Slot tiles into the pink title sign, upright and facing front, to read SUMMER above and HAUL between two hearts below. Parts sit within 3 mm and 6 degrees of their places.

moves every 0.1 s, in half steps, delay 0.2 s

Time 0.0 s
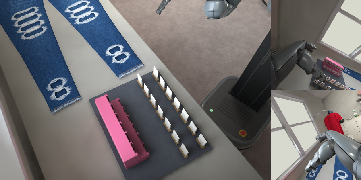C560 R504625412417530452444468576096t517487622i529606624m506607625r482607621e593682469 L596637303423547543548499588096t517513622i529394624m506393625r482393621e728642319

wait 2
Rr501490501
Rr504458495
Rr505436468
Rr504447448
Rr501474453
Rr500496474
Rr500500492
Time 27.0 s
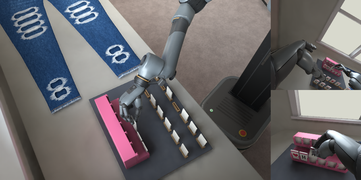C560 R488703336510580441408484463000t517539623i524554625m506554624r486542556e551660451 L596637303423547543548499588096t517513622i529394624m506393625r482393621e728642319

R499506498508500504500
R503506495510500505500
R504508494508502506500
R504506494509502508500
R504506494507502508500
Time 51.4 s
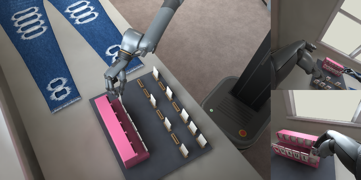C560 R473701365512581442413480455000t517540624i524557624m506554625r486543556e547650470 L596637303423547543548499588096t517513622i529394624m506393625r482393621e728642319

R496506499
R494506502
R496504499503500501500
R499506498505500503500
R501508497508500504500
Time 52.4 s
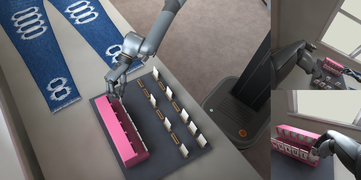C560 R473705363507586449414479453000t517540624i524557624m506554625r486543556e548653467 L596637303423547543548499588096t517513622i529394624m506393625r482393621e728642319

R506506494507502508500
R504504494504502507500
hold
R499502498
hold
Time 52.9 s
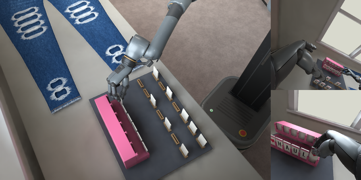C560 R474706362501588453415476453000t517540624i524557624m506554625r486543556e551657465 L596637303423547543548499588096t517513622i529394624m506393625r482393621e728642319

hold
R502510499496504508500t501509497i500494498m500494497
R504520501492508513500t500502499i500499499m500499499
R505528503490508516500t500499500i500501500m500501500
R503526501488508516500t500499500i500502500m500502500
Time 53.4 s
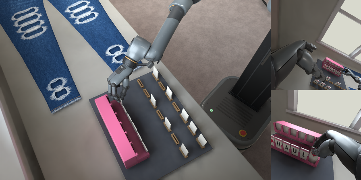C560 R474708362496587451415471456000t517540624i524557624m506555625r486543556e555662464 L596637303423547543548499588096t517513622i529394624m506393625r482393621e728642319

R502524499490508514500t500498500i500502500m500502500
R504520501491508511500t500498500i500502500m500502500
R504512501494504508500t500492500i501506500m500506500r500499502
R503504501t500489500i501509500m500509500r500499505
R500488500t500491500i501507500r500500506
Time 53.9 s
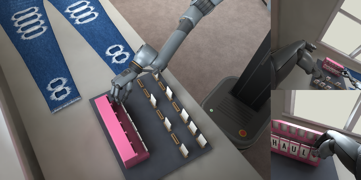C560 R475713362483582445417458464007t517536624i525561625m506559625r486542557e567673459 L596637303423547543548499588096t517513622i529394624m506393625r482393621e728642319

R501478502i500502500r500499505
R510468511r500499505
R522466522501500497500r500499504
R539474542504500492500
R552486557505500490500r500500502e517482579
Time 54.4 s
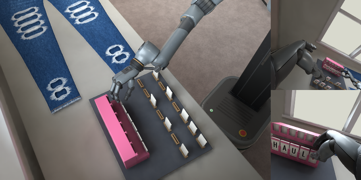C560 R477707365483582445417458464023t517527624i525566625m506566625r487541565e567672464 L596637303423547543548499588096t517513622i529394624m506393625r482393621e728642319

R558494563505500488500e521478584
R559496565506500486500
R561498565507500483500
R560500563507500483500
R558504563508500485500
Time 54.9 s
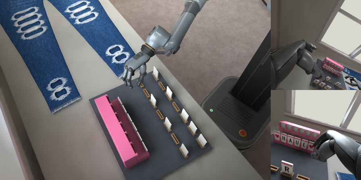C560 R492705381492586450412470463023t517527624i525566624m506566625r487541567e573667485 L596637303423547543548499588096t517513622i529394624m506393625r482393621e728642319

R559504565508500485500
R558506563506498487500
R554506558505498490500
R544506547504500492500
R532508534503500495500
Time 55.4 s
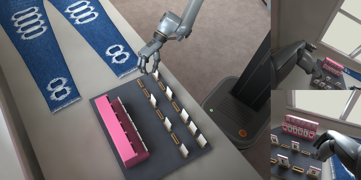C560 R508706398503589455410483461023t517527624i525566624m506566625r487541567e581657502 L596637303423547543548499588096t517513622i529394624m506393625r482393621e728642319

R519508519
R509506510
R504504505
hold
hold
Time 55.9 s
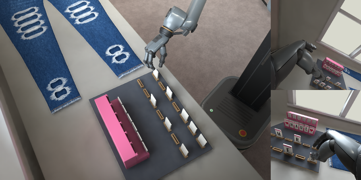C560 R513708403505590456409485461023t517527624i525566624m506566625r487541567e586655506 L596637303423547543548499588096t517513622i529394624m506393625r482393621e728642319

hold
R502514499t500506500i500496500m500494500
R503528501
R501534502t500506500i500495500m500494500
R501530502t500505500i500495500m500494500
R500522500t500505500i500495500m500494500
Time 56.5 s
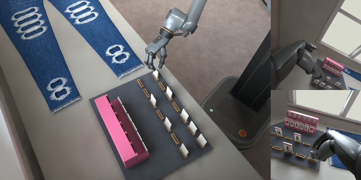C560 R513712404505590456409485461014t517532624i525563625m506561625r487541567e587657505 L596637303423547543548499588096t517513622i529394624m506393625r482393621e728642319

R500514500t500505500i500495500m500494500
R500506500t500505500i500495500m500494500
Ri500495500m500499500
Rt500500499i500495500m500499499
Rt501507498i500498499m500495498r500500499
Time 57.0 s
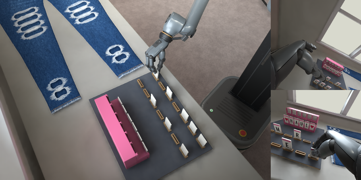C560 R513716404505590456409485461002t517537624i524556625m506555626r487541567e588659504 L596637303423547543548499588096t517513622i529394624m506393625r482393621e728642319

R500494500t501512496i500496498m500492497r500500497
R500484500t502517494i500495497m500491496
R498466494r500500497
R494454481i500494497m500491495r500500497e474480504
R488446456497500499500r500500497e458490488
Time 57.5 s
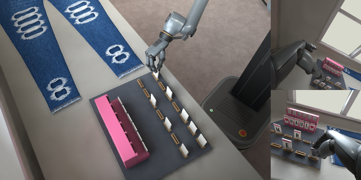C560 R513714404505590456409485461000t517539624i524554624m506554626r487541564e587657504 L596637303423547543548499588096t517513622i529394624m506393625r482393621e728642319

R480444431i499492497r500500497e448506468
R476450418497498499500e445518453
R476456413495498497500m500492496r500500497e444522444
R476462411495500497500e446522437
R475464409494500500500
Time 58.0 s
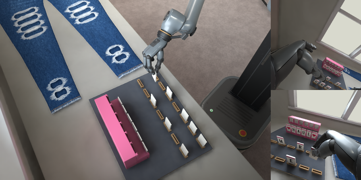C560 R509700388506589454409485460000t517539623i524555624m506553625r487541560e574659496 L596637303423547543548499588096t517513622i529394624m506393625r482393621e728642319

R475466409494498500500r500501498
R475470409493498498500
R474470407493500498500
R474472407495500497500t501514495r500502499
R474472407493498498500
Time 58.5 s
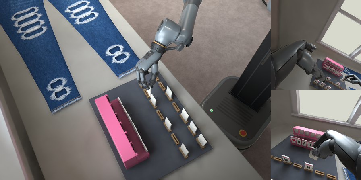C560 R502691363508586449410485460000t517539623i524555624m506553625r487542557e561664475 L596637303423547543548499588096t517513622i529394624m506393625r482393621e728642319

R474474407493498498500
R476476405494500500500
R474476405496500499500e473488410
R474480405496500499500e476480411
R474480407494500500500
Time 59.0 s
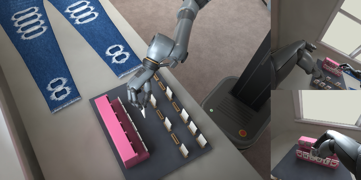C560 R495684338511583445410485460000t517539623i524555624m506553625r486543556e553663451 L596637303423547543548499588096t517513622i529394624m506393625r482393621e728642319

R476484413
R479488423496500499500
R482496438
R487500458
R493504477
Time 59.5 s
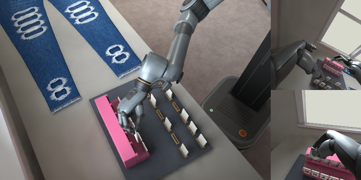C560 R489680314512580442410485460000t517539623i524555624m506553625r486543556e550656429 L596637303423547543548499588096t517513622i529394624m506393625r482393621e728642319

R496504489
hold
R500502500
hold
hold
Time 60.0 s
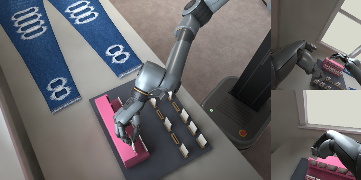C560 R488681309512580442410484460000t517539623i524555624m506553625r486543556e551655425 L596637303423547543548499588096t517513622i529394624m506393625r482393621e728642319

hold
R501502502501498502500
R501506504501496504500
R503508503501494504500
R503510503499494504500
R503510503
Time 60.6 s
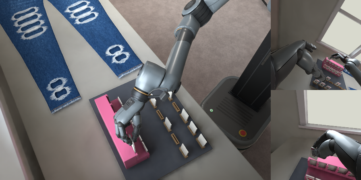C560 R488682310512581442411483458000t517539623i524555624m506553625r486543556e550655426 L596637303423547543548499588096t517513622i529394624m506393625r482393621e728642319

R501512502
R498508501
R494506502
R496504501503500501500
R498506501505500503500
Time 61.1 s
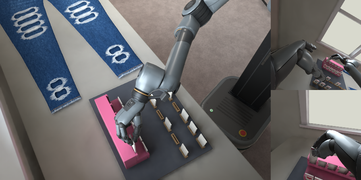C560 R488684310511581442412481457000t517539623i524555624m506553625r486543556e551656426 L596637303423547543548499588096t517513622i529394624m506393625r482393621e728642319

R499506496508500504500
R501506496508498504500
R504506492509498503500
R502506493511500503500
R502506493511500503500
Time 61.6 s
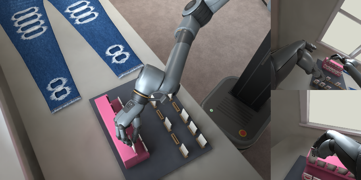C560 R488686310510584447413482455000t517539623i524555624m506553625r486543556e551655424 L596637303423547543548499588096t517513622i529394624m506393625r482393621e728642319

R503504495511498503500
R502504493511498503500
R502506493509498501500
R503502495506500500500
R502502499
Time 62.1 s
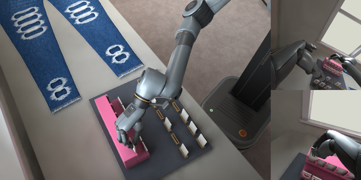C560 R488688308509589456414485452000t517539623i524555624m506553625r486543556e550652419 L596637303423547543548499588096t517513622i529394624m506393625r482393621e728642319

hold
hold
R500520500t500512496i499493497m500494497
R500540500499498503500t500505499i500497499m500497499
R500540500t500499500i500501500m500501500
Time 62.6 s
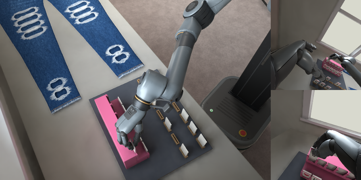C560 R489690308509590458413486452000t517539623i524555624m506553625r486543556e551652418 L596637303423547543548499588096t517513622i529394624m506393625r482393621e728642319

R500522500500500500500
R501510502t500499500i500502500m500502500
R501500502t500498500i500502500m500502500
R500490500t500496500i500505500m500505500
R502478499t500490499i501510500m500511499r500499504
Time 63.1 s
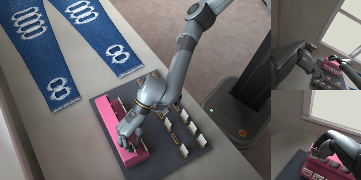C560 R489696308508590457414485451003t517537624i524557625m506556625r486543556e552653418 L596637303423547543548499588096t517513622i529394624m506393625r482393621e728642319

R511464503i501507500r500497506
R527458506t500494500m500506500r500499506
R557474513500502500500i500501500m500502500r500499505e500522540
R585496517r500499505e512538549
R598516519500504500500
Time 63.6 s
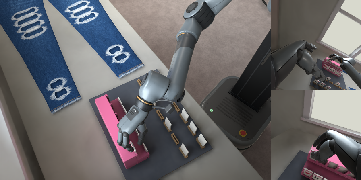C560 R493688308508590457414485452022t517528623i525566625m506566625r487541562e551655423 L596637303423547543548499588096t517513622i529394624m506393625r482393621e728642319

R599522521499504498500
R598528519499504498500r500500501
R600532518499504498500
R598534519499504498500
R597534519500504500500e540536527
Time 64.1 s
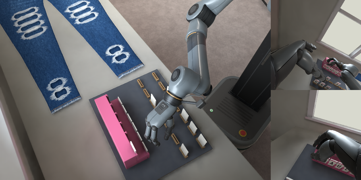C560 R518693314506590457412485456022t517527624i525566625m506566624r487540566e561668434 L596637303423547543548499588096t517513622i529394624m506393625r482393621e728642319

R595536520500504500500e540532525
R592536519499504498500e545530521
R585536517e544526519
R578534515500502500500e539522517
R561530512
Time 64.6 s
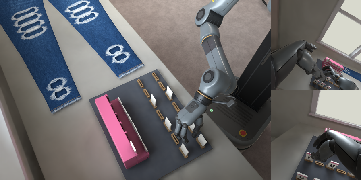C560 R543702319505590456410485459022t517527624i525566625m506566624r487540566e572677440 L596637303423547543548499588096t517513622i529394624m506393625r482393621e728642319

R542522507
R525516505
R511510503
R504506501
R503504501
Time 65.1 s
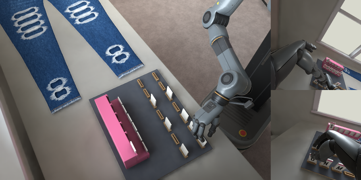C560 R555708321504590456410485460022t517527624i525566625m506566624r487540566e578680443 L596637303423547543548499588096t517513622i529394624m506393625r482393621e728642319

hold
hold
hold
R498510501499502498500t500505500i500495500m500495500
R499524503
R499532503499500498500t500505500m500495500
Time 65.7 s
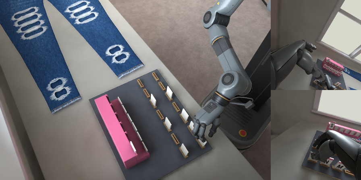C560 R556709321505590456410485460022t517527624i525566625m506566624r487540566e578680443 L596637303423547543548499588096t517513622i529394624m506393625r482393621e728642319

R499530503t500505500i500495500m500495500
R500520500t500505500i500495500m500495500
R500514500t500505500i500495500m500495500
Rt500505500i500495500m500495500
Rt500505500i500495500m500495500
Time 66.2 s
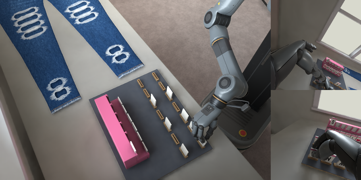C560 R556716322506589455409486460006t517535624i524558625m506558625r487540566e580681443 L596637303423547543548499588096t517513622i529394624m506393625r482393621e728642319

Rt500501500i500498500m500499500
Rt501506498i500498499m500498498r500500499
R500494500t501512496i500496498m500495497r500500497
R500482500t502515494i500494497m500493496
R494464500r500500497
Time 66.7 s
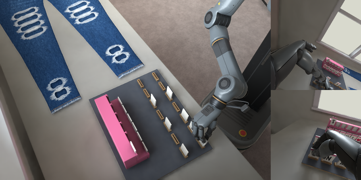C560 R556716322506589455409486461001t517538624i524555625m506555625r487540566e580681443 L596637303423547543548499588096t517513622i529394624m506393625r482393621e728642319

R485450499t502514495i499492497m500492497r500500497e480492498
R462440500497500499500r500500497e468486498
R437436499m500493497r500500497
R420438499495498497500r500500497
R413442498493498498500
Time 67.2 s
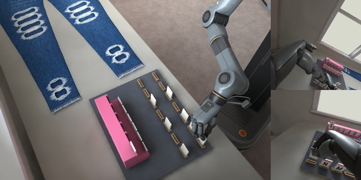C560 R550704322506589454409486461000t517539623i524555624m506554625r487540561e574678443 L596637303423547543548499588096t517513622i529394624m506393625r482393621e728642319

R409446498493500498500r500501498
R407452498493500498500
R403456500493500498500e453468498
R405458499493498498500r500501499e453464496
R403460498493498498500e458464493
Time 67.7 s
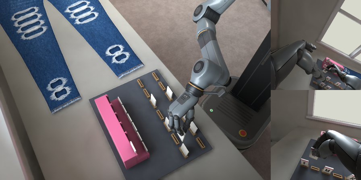C560 R526690321508586449409486460000t517539623i524555624m506554624r487541558e562671442 L596637303423547543548499588096t517513622i529394624m506393625r482393621e728642319

R401464498491500497500e463464489
R401468498493500498500
R401472498493500498500
R407480498
R416492500496500499500
